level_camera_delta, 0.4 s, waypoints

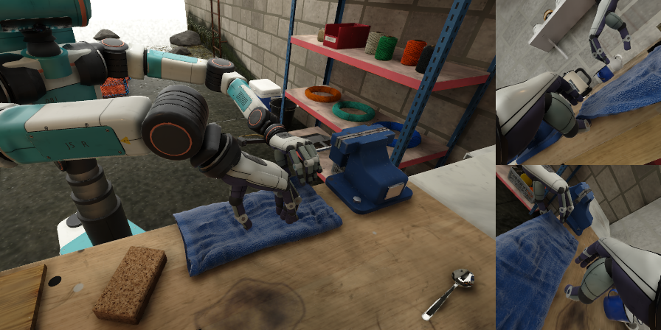R 36 328 312, 14 97 -17, 92 -7 38, 49, tips 15 16 122, 21 80 123, 4 79 123, -13 79 120, -27 81 107. L 126 377 468, 30 67 -68, -28 74 61, 36, tips 15 -19 122, 21 -69 123, 4 -71 123, -12 -70 120, -28 -76 107. Camera 566, 1 58 82, 100 -2 0

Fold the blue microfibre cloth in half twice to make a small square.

R500500500500500500501t500500500i500500500m500500500r500500500l500500500 L501492498500500500487t500492500i500506500m500506500r500510500l500506500
